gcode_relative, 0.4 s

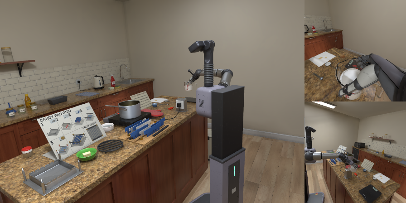R 641 -395 265, 62 34 -70, 48 -88 0, 81, tips 12 -10 103, 18 92 103, 2 89 105, -11 85 102. Base. Camera -892 1130 657, 80 -55 -26, -58 -81 -8

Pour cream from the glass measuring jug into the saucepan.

G91 G1 X-8.4 Y8.5 Z32.3 A-0.5 B-0.1 C6.2 S72.8
